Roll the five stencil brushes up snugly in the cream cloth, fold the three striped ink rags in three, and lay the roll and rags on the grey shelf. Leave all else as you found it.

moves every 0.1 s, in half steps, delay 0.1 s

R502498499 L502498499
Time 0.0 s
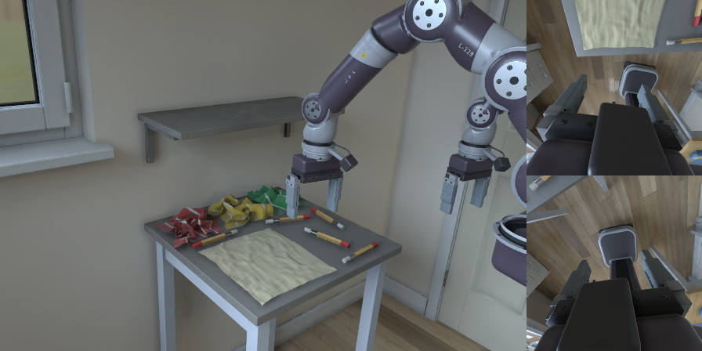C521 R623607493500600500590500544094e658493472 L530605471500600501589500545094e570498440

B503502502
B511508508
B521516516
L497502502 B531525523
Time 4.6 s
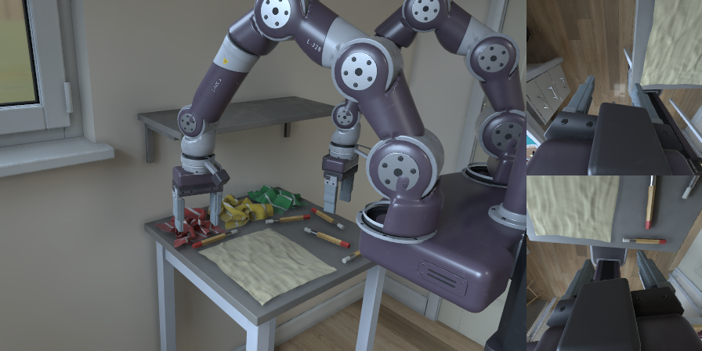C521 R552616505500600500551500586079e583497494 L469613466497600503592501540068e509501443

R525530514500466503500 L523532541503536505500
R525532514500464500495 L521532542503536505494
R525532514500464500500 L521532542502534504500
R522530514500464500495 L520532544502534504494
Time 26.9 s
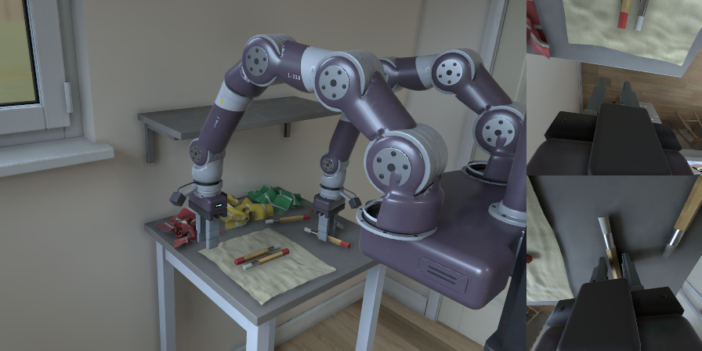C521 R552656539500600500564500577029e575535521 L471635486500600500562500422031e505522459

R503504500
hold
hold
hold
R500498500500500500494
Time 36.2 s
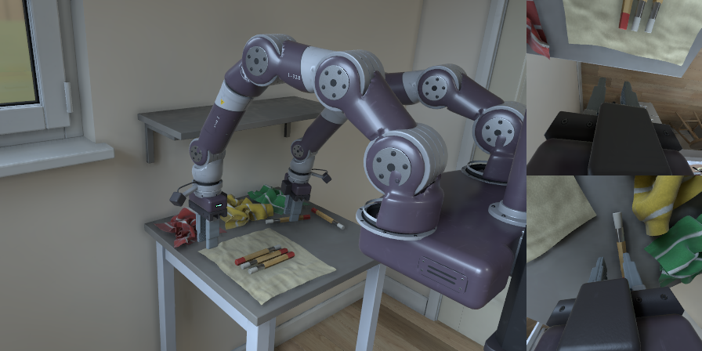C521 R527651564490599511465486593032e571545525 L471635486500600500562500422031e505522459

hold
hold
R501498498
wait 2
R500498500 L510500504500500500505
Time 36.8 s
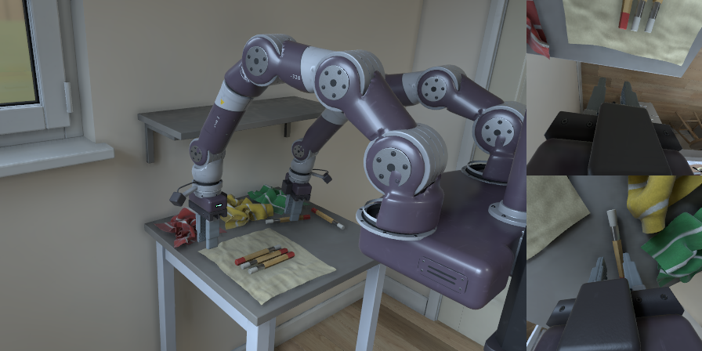C521 R528651564490599512466486593032e572545526 L471635486500600500562500422031e505522459

R499500502 L520504507500500500520
R497500503 L535508512
R497500503500502500500 L548512515500500500514
R496502505 L554516520
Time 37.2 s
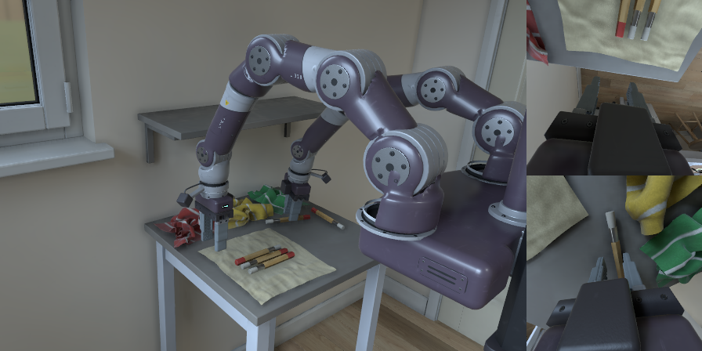C521 R527651565490599512466485593032e571546526 L477637488500600500562500422065e507522461

R495502503 L556516524502500501510
R495502503 L557518526
R497504503502502501497 L556518527500500500505
R497504503 L556520527
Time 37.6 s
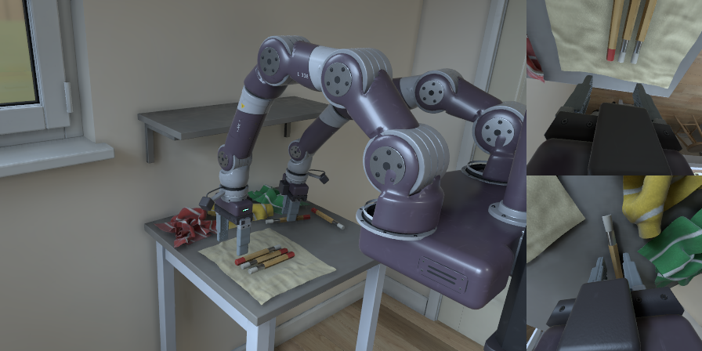C521 R525652566490599512467486593032e571548526 L487640493499600500562500422080e511522465

R497504503 L556520530500500500503
R499504502 L556520536
R501506498 L557520539
R500506500 L555520537
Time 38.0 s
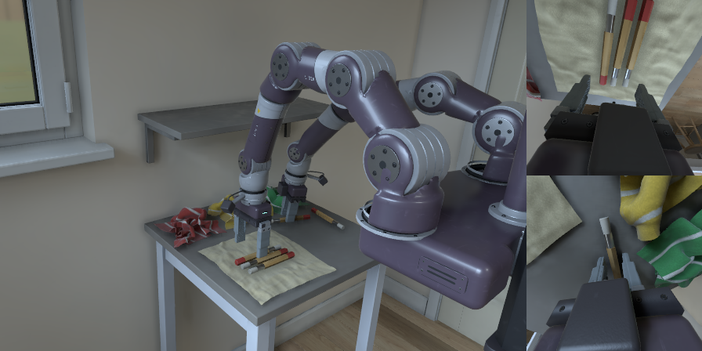C521 R525654567490599512468485593029e571550526 L500646501499600499562500422083e519526473

R500506500 L548522533
R502506501 L533530520
R501506498 L515536510
R501504498 L506534502
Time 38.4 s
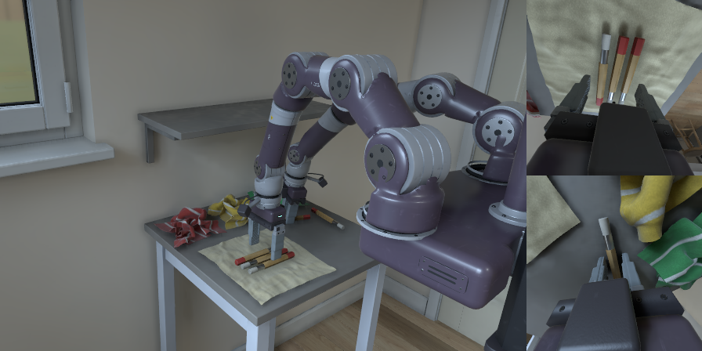C521 R525655567489599512468485593029e570552526 L507652506500600499562500422083e523532478

R500502497 L503526500
L501514498
hold
hold
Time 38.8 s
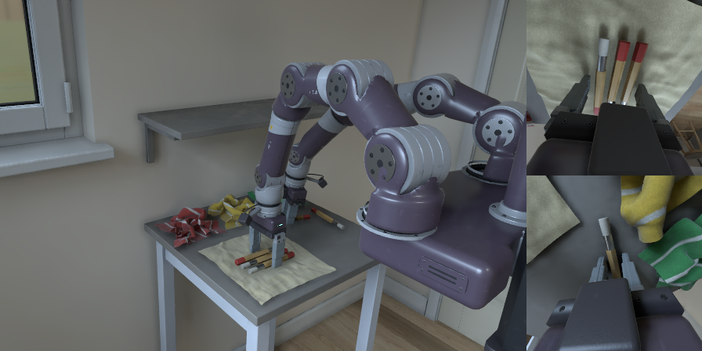C521 R525656567490599512468485593029e570553526 L507656506500600500562500422083e523536479

hold
hold
hold
L498498499
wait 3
R501500498500500500494 L501498498501500498495
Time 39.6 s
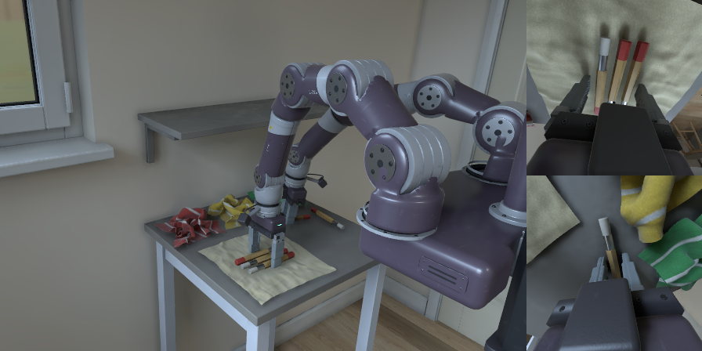C521 R525656567490599512468485593029e570553526 L507656506500600500562500422083e523536479

hold
R501500498500500500494 L501498498500500500495
R503498497502500501494
R501498498 L501498498
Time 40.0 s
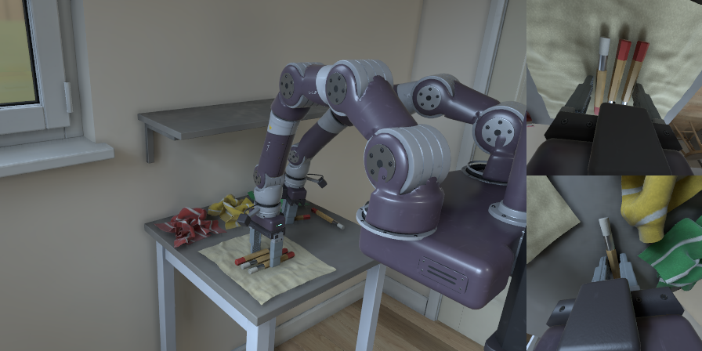C521 R525656567490599512467485593017e570553526 L507656506500600500563500422073e523535479

R501498498500500500494
hold
R501498498500500500494
hold
L501498498500500500496
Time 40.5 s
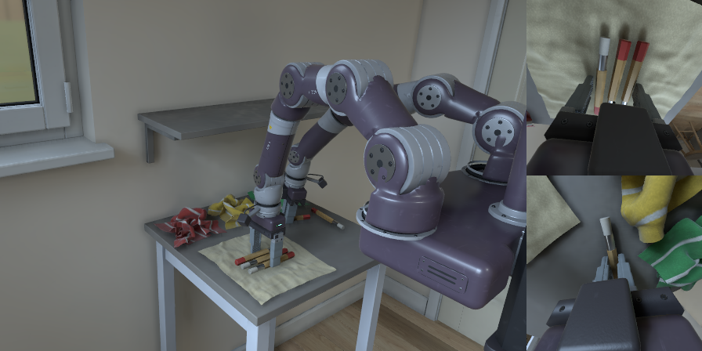C521 R525656567490599512467485593016e570553526 L507656506500600500562500422073e523535479

hold
L503498497500500500494
L503498497502500501496
L501498498502500501495
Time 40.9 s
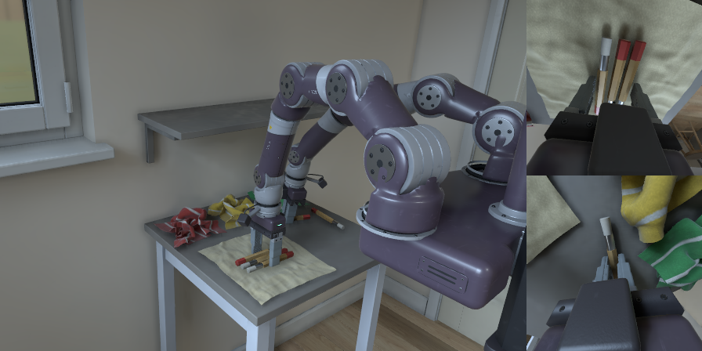C521 R525656567490599512467485593016e570553526 L507656506500600500563500422065e523535478

L501498498
hold
L501498498500500500496
hold
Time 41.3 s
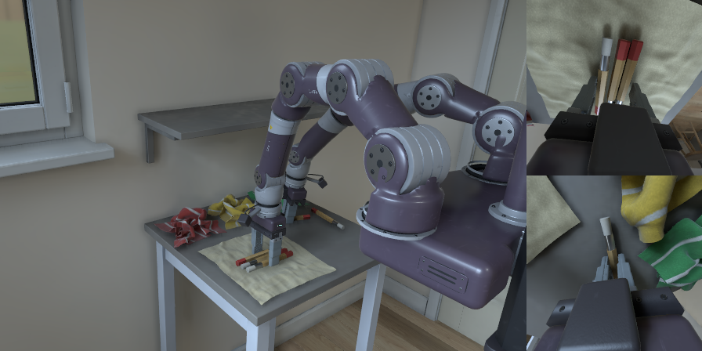C521 R525656567490599512467485593016e570553526 L507656506500600500562500422057e523535478

L501498498500500500497
hold
hold
hold
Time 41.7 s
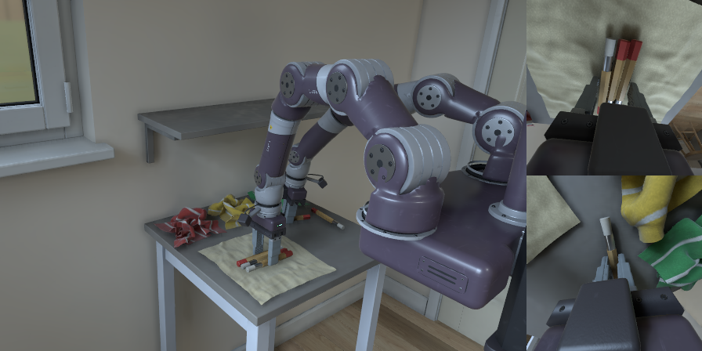C521 R525656567490599512467485593016e570553526 L507656506500600500562500422054e523535478

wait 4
R500498497
hold
hold
hold
L501500498500500500508
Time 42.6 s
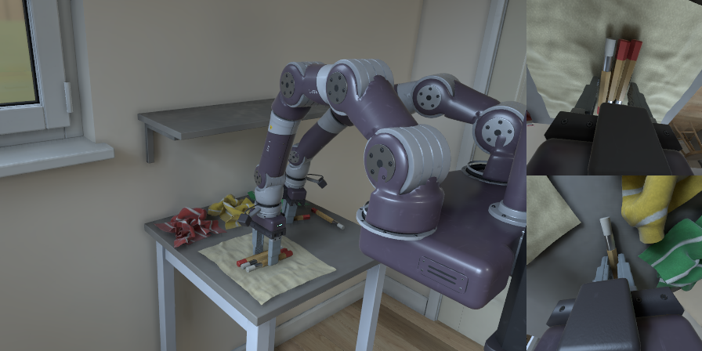C521 R525656567490599512467485593016e570553526 L507656506500600500562500422054e523535478

hold
L501498498
hold
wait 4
R505486494 L501490498
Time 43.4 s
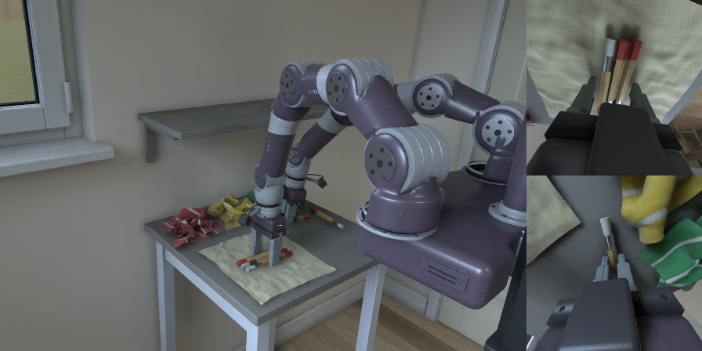C521 R525656567490599512467485593016e570553526 L507656506500600500562500422062e523535478

R509476487499500502500 L500480497500500500504
R508468475 L497468495
R506468463498496499500 L495462490
R496472446497490495500 L486464488
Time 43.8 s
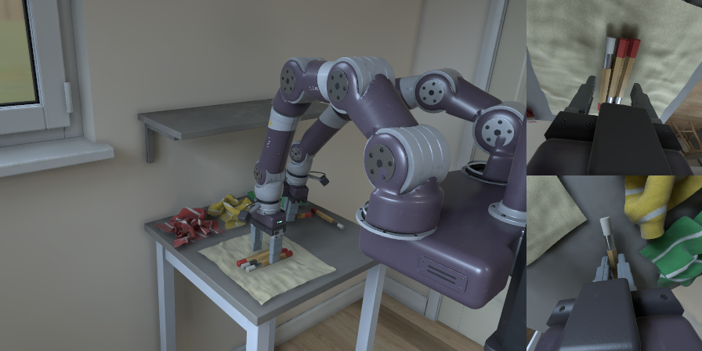C521 R526651563489599512467485593016e570545524 L507651506500600500562500422066e523530477

R487478433494486492500 L479470484
R479484424494484492500 L469476478
R476488418494482492500 L461480472
R476490418494482495500 L455482466
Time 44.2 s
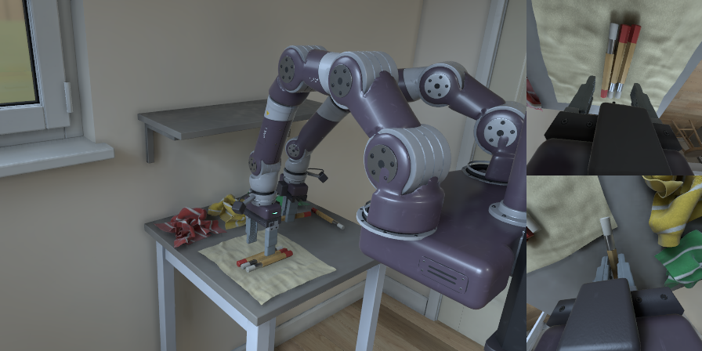C521 R523647549493599508457490590016e566540517 L502646502500600500562500422066e519526473

R480494419494484495500 L449482467
R483498422494484495500 L449484467
R486500422494484495500 L449484467
R487502423495486496500 L452484469
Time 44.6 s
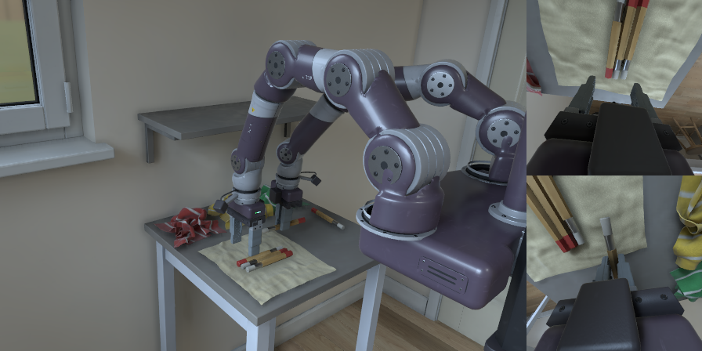C521 R518647533497600504446495584016e562539509 L491642495500600500562500422066e513524467

R485502423495486496500 L454484471
R479502426495488496500 L454486473
R474504432497490497500 L456486475
R468506443 L459488477
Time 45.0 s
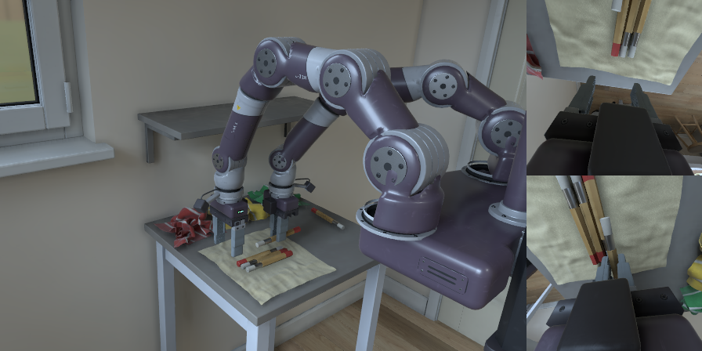C521 R514648517500600501439499579016e558540500 L481640489500600500562500422066e508523462

R466506454 L462488480
R471506467499500502500 L471490485
R479506479 L482492490
R491504489 L494496495
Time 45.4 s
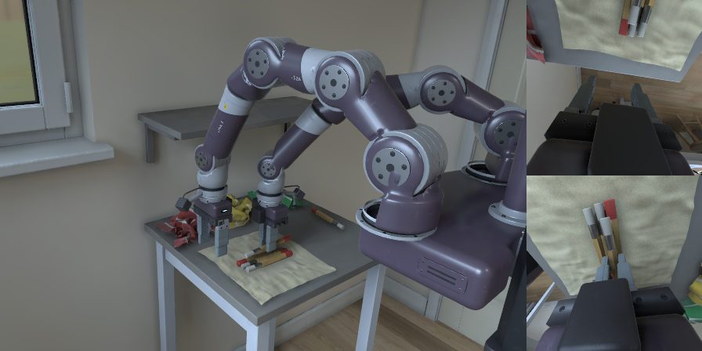C521 R507649508500600500438500578016e556544496 L473638486500600500562500422066e505523459

R498498496
hold
hold
hold
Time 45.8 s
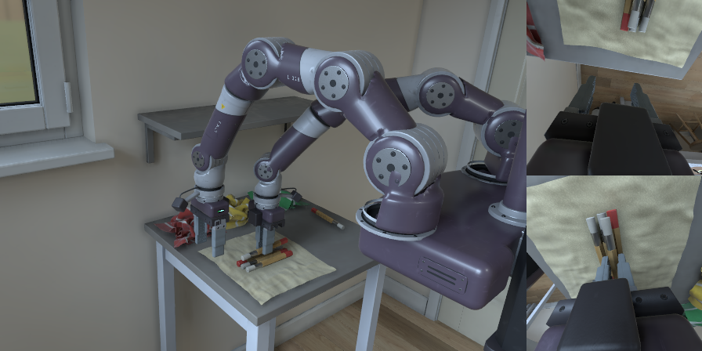C521 R506650507500600500438500578016e556545495 L472638485500600500562500422066e504523459

hold
R503498503
L504498501
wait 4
R503500500
R501502498
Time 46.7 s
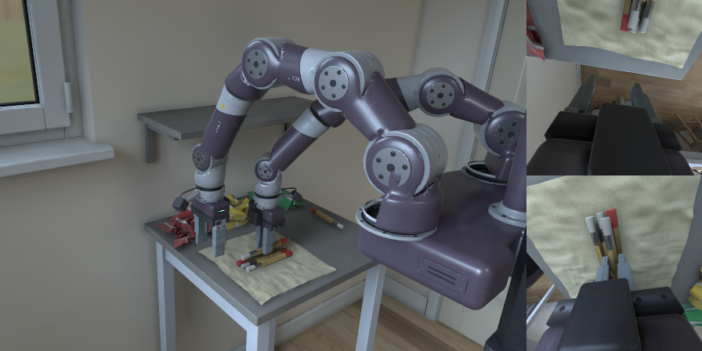C521 R506650508500600500438500578016e556545495 L473638485500600500562500422066e505523459

R501504498
R501506498
R501506498
R503506497
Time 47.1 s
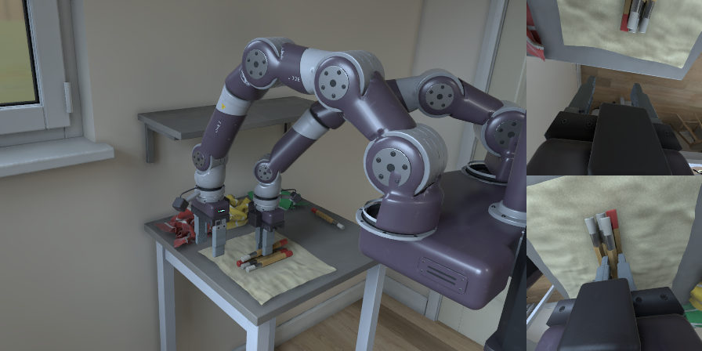C521 R506651508500600500438500578016e555546495 L473638485500600500562500422066e505523459

hold
hold
R503498500
hold
